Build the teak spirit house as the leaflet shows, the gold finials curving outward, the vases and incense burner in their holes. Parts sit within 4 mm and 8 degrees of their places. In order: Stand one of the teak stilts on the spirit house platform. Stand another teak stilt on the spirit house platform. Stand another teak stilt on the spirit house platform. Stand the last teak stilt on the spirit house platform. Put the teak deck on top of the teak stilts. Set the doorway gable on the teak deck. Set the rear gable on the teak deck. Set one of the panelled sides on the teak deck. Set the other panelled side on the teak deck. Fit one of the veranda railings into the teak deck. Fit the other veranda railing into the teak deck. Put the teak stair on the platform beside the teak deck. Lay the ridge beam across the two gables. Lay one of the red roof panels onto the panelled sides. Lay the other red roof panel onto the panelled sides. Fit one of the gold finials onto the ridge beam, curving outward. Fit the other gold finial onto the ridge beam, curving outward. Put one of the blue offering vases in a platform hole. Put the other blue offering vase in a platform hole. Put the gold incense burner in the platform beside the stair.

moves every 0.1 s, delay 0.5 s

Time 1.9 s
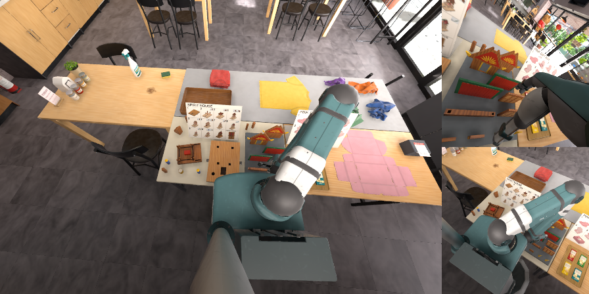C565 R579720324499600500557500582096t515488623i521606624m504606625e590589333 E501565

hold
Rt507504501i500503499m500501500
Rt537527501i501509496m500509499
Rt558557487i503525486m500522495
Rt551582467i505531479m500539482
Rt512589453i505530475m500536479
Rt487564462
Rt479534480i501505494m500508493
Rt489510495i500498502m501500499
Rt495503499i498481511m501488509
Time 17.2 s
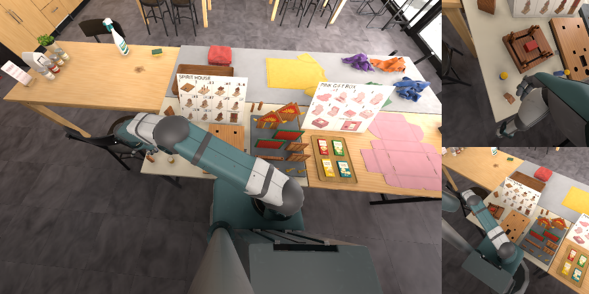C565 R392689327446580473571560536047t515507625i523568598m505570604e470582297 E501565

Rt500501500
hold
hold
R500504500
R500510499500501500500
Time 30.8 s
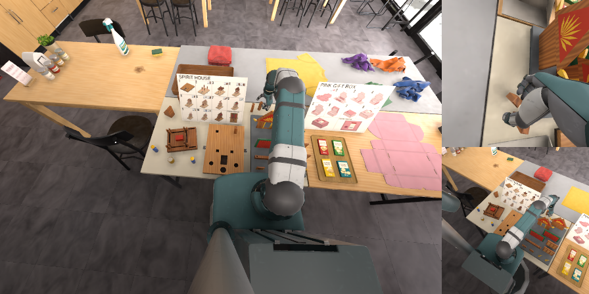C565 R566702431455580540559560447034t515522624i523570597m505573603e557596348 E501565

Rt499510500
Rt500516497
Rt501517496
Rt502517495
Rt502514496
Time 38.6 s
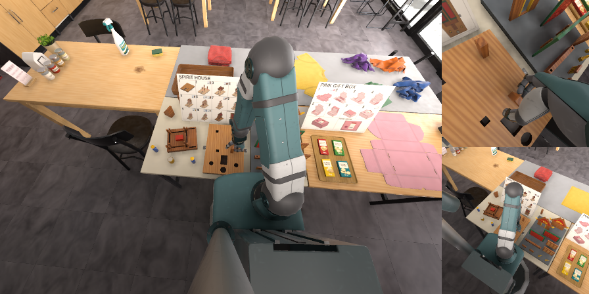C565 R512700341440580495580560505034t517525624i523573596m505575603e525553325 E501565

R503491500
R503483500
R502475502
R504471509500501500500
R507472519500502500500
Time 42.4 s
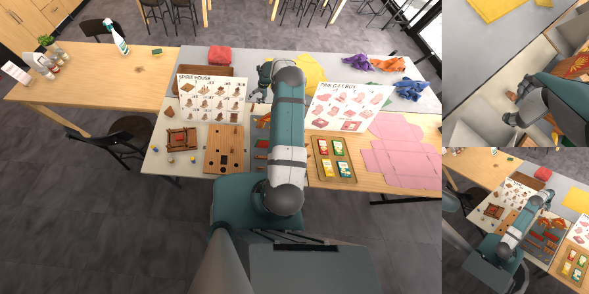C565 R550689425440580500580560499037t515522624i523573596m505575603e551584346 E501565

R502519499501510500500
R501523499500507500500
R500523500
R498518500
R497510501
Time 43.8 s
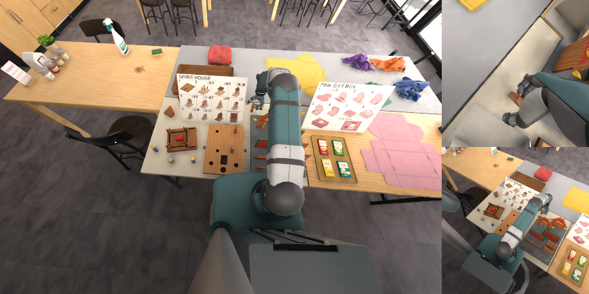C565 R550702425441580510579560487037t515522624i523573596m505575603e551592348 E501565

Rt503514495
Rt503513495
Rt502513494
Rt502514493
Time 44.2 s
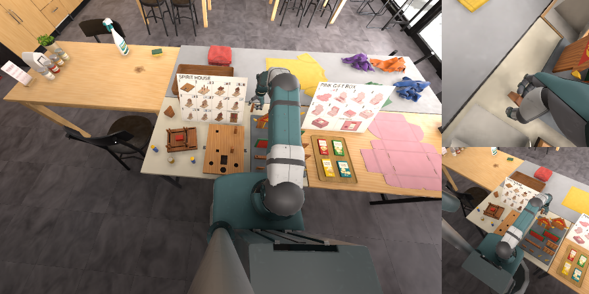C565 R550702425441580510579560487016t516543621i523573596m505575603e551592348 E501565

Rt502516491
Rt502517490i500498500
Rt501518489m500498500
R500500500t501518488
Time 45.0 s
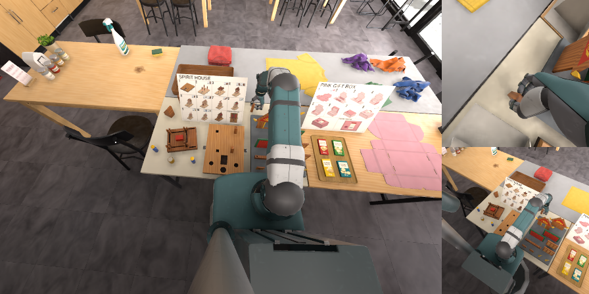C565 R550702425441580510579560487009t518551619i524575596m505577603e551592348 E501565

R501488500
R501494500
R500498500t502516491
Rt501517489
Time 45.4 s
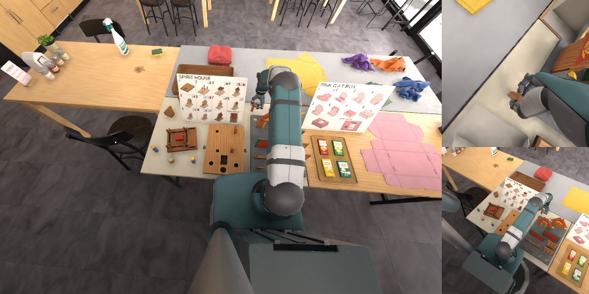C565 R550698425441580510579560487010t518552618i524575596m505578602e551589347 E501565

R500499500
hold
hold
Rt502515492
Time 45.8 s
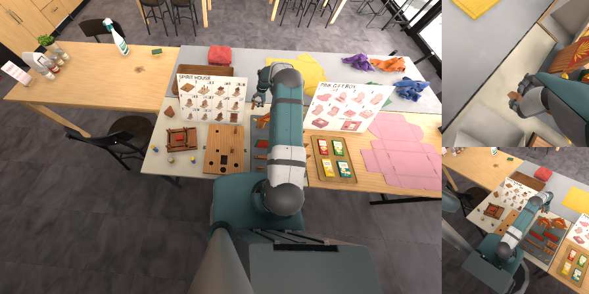C565 R550695425441580510579560488009t519552619i524575596m505577603e551587346 E501565

R500499500t501516490
R500494500
R500487499500501500500t501518488
R499476498t501518487
R497465496t500518487
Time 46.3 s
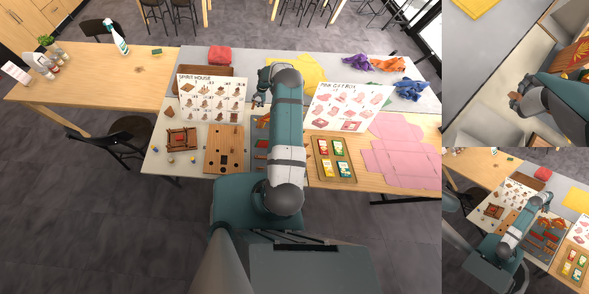C565 R550695425441580510579560488009t519552618i524575596m505577603e551586346 E501565

R493457491
R489455484
R484462476
R478473470
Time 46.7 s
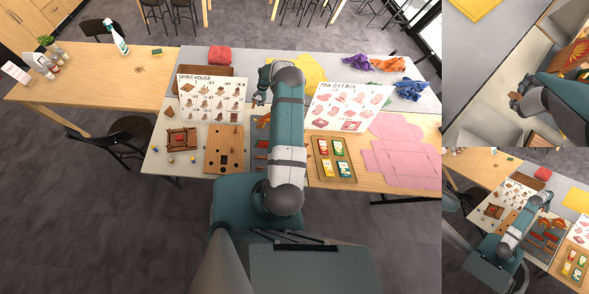C565 R550687425441580511579560487009t518552618i524575596m505578603e551582345 E501565

R473488464499499500500
R470499460499498500500
R468507458499497500500
R466511459499496500500
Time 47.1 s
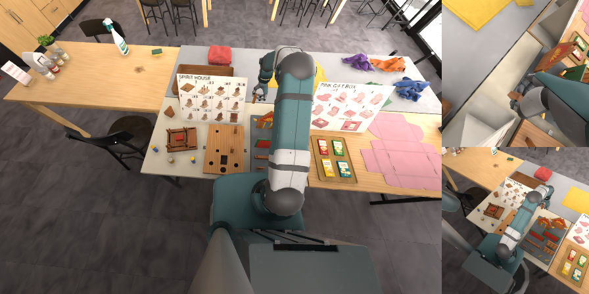C565 R546671418441580511579560487010t517552618i524575596m505578602e548565337 E501565

R463513462499495500500
R460514466499494500500
R457515471499493500500
R454515477500492500500
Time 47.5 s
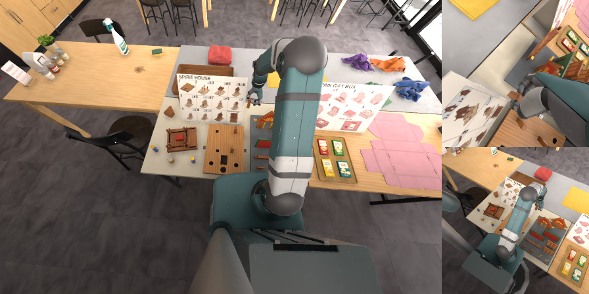C565 R533669401440580509579560489010t517552618i524575596m505578602e542553328 E501565

R452516483500492500500
R451518488500492500500
R456521492500492500500
R463523494500494500500
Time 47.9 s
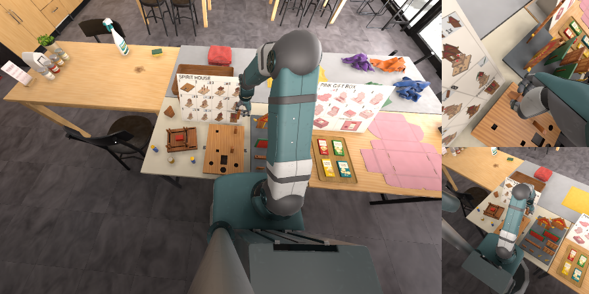C565 R515675386440580504580560495010t517552618i524575596m505578602e534550324 E501565

R476521496500497500500
R489518498500498500500
R497512499
R500506500
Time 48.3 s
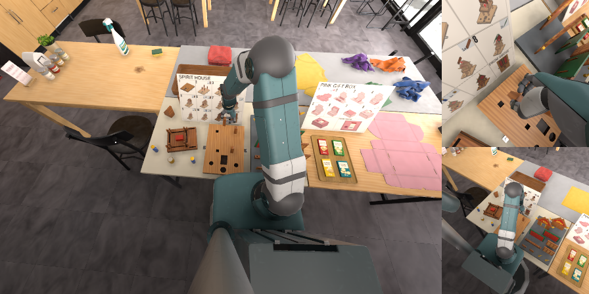C565 R495683379440580496580560505010t517552618i524575596m505578602e522554325 E501565

R500502500
hold
hold
hold
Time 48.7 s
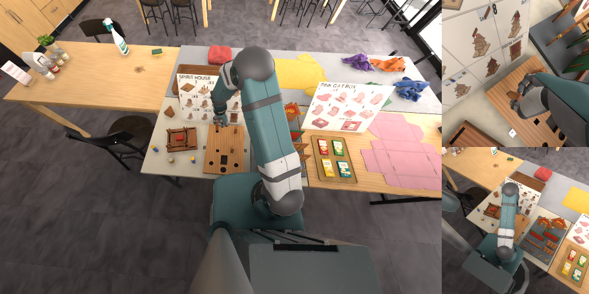C565 R488691378440580494580560508010t517552618i524575596m505578602e517560328 E501565

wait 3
R501503500499501500500
R501507500498501499500
R500510500
R500511500
R500510500
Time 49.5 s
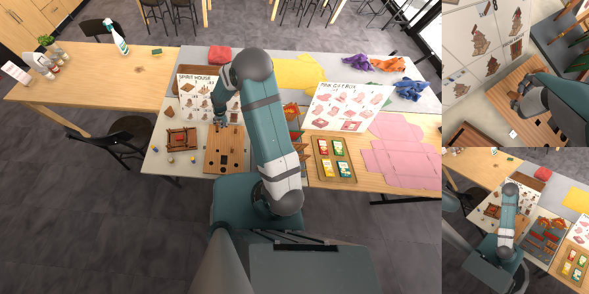C565 R488692378440580494580560508010t517552618i524575596m505578602e517560328 E501565

R500509500
R500508500
R499506500
R500504499
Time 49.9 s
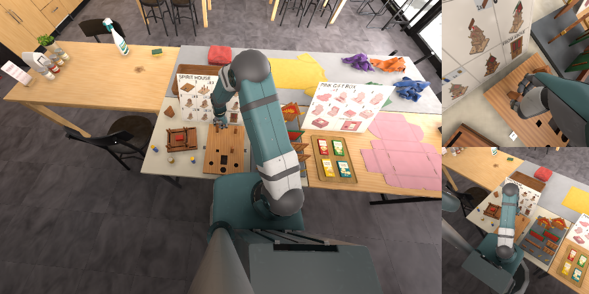C565 R488696378441580493580560506010t517552618i524575596m505578602e516563330 E501565

hold
R500501500
hold
Rt500491504i500499500m500499500
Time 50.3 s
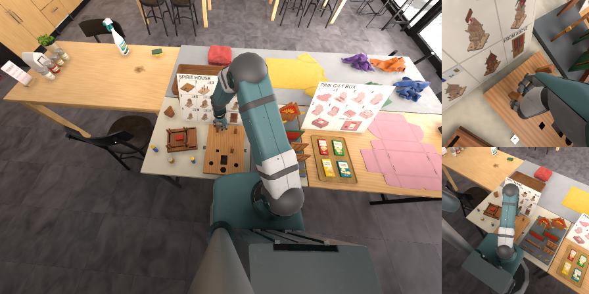C565 R488699378441580493580560506009t517552618i524575596m504578602e515566332 E501565

Rt503485504
Rt506484505
Rt504485503i500501500m500501500
Rt498485502
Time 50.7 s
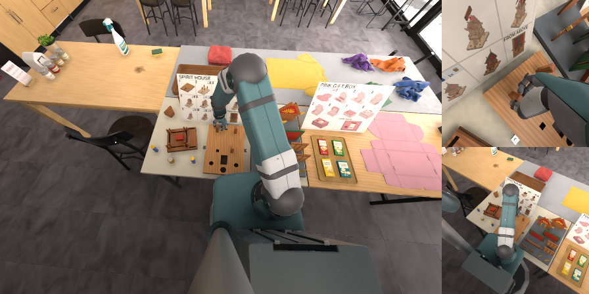C565 R488699378441580493580560506009t517552618i524575596m505578602e515566332 E501565

Rt494486502
Rt494489501
Rt497494501
Rt499498500
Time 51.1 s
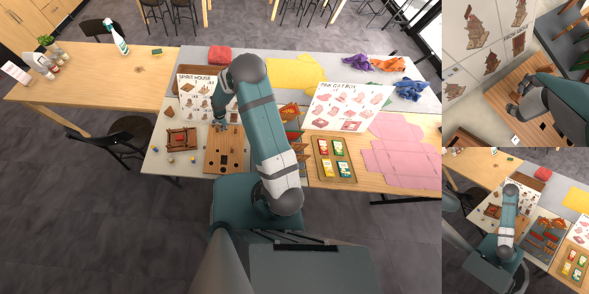C565 R488699378441580493580560506026t521535623i524574596m505577602e515566332 E501565

hold
hold
R502498500
R503494500
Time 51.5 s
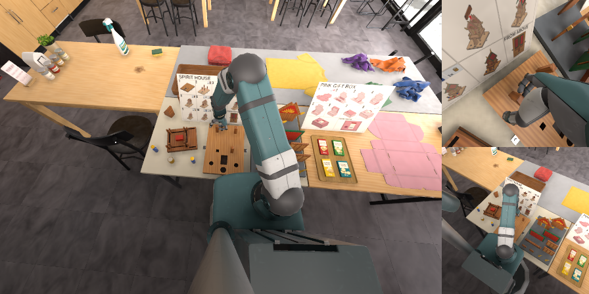C565 R488699378441580493580560506039t515522624i524575596m505578602e515566332 E501565

R503487500
R501481500
R500476500
R500475500
R500480500
R500488500
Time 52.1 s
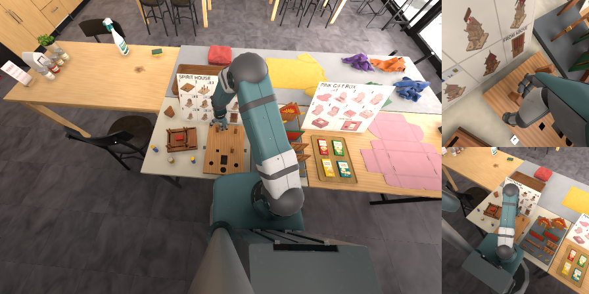C565 R489698378441580493580560506039t515522624i524575596m505578602e516564330 E501565

R500494500
hold
hold
hold
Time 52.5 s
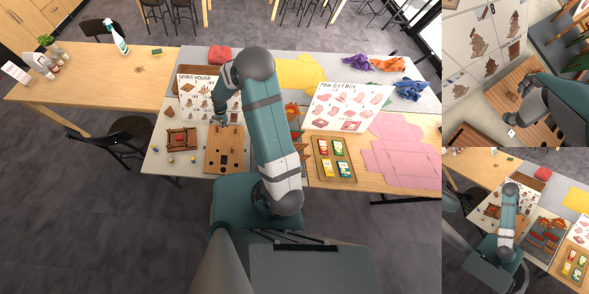C565 R489688378441580493580560506039t515522624i524575596m505578602e518557326 E501565

B500500502
B500500507
B500500514
B500500522
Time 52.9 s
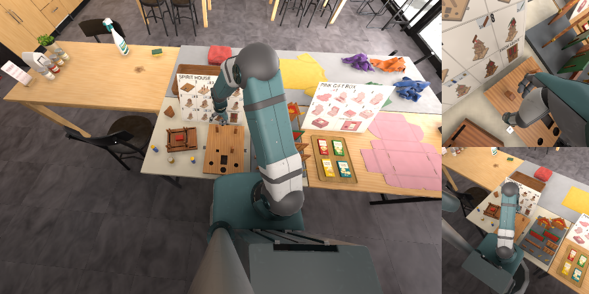C565 R489685378441580493580560506039t515522624i524575596m505578602e518556325 E501565

B500500529
B500500536
R499500499 B500500542
B500500548
B500500554
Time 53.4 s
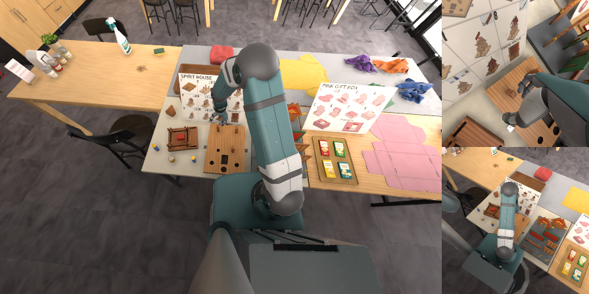C565 R489685378441580493580560506039t515522624i524575596m505578602e518556325 E501565

B500500560
B500500565
B500500570
B500500573
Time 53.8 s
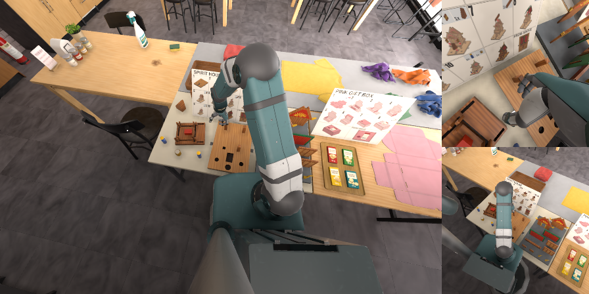C565 R489685378441580493580560506039t515522624i524575596m505578602e518556325 E501565

B500500576
R499500500 B500500579
B500500581
B500500582
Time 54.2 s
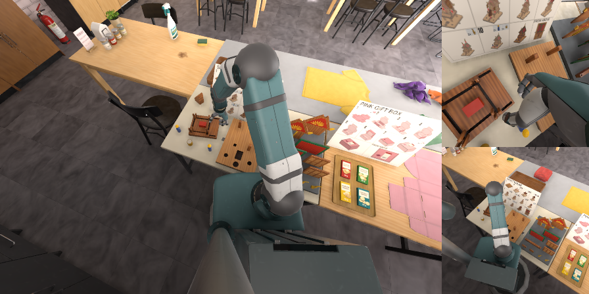C565 R489685378441580493580560506039t515522624i524575596m505578602e516556325 E501565

B500500583
B500500584
B500500583
B500500581
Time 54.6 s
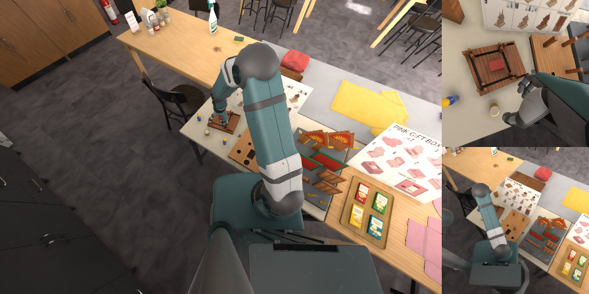C565 R488685378441580493580560506039t515522624i524575596m505578602e516556324 E501565

B500500579
B500500576
B500500573
R501500500 B500500570
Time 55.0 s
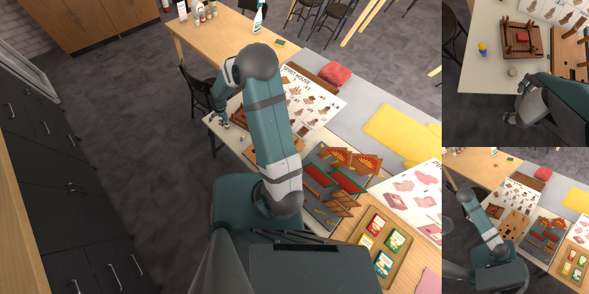C565 R488685378441580493580560506039t515522624i524575596m505578602e516556324 E501565

B500500566
B500500560
B500500554
B500500549
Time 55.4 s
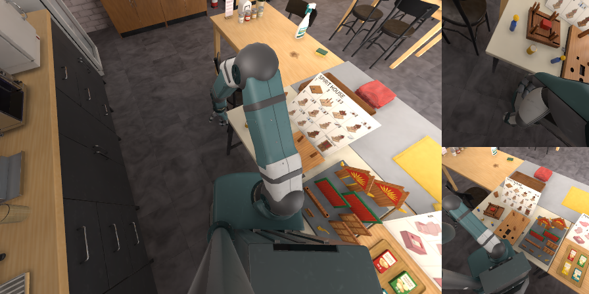C565 R488685378441580493580560506039t515522624i524575596m505578602e516556325 E501565

B500500543
R501500500 B500500536
B500500529
B500500522
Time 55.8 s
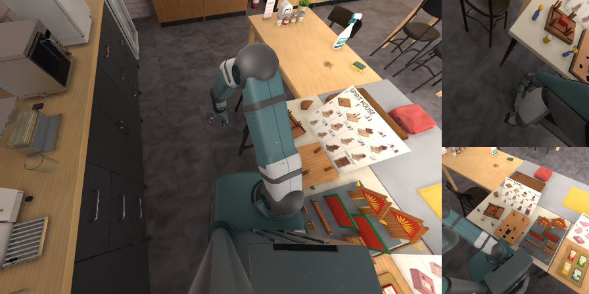C565 R489685378441580493580560506039t515522624i524575596m505578602e517556325 E501565

B500500515
R501499501 B500500507
B505500502
R501500500 B517500500
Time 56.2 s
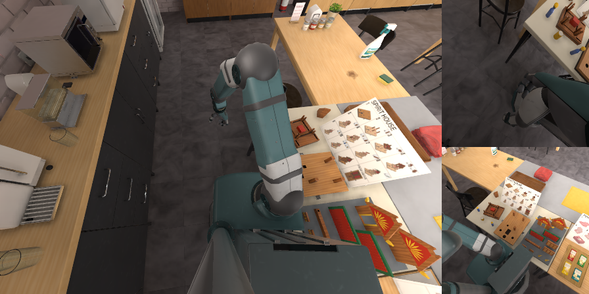C565 R489685378441580493580560506039t515522624i524575596m505578602e518556325 E501565

B533500500
B545500500
B551500500
B550500500
